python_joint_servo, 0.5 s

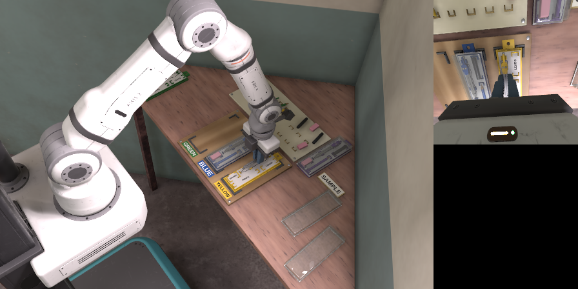R joints 13 45 112 0 23 -11, 533 -109 49, -1 0 -100, -4 -100 0, 8. Torso joints 572. Base. Camera -39 -668 1151, 36 49 -80, 80 -60 0
arm.servo_j([0.225, 0.783, 1.963, -0.001, 0.400, -0.187])
arm.gripper.move(0.008)
torso.move(0.572)
base.move(0.000, 0.000, 0.000)

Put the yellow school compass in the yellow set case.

arm.servo_j([0.224, 0.804, 1.961, -0.001, 0.381, -0.186])
arm.gripper.move(0.000)
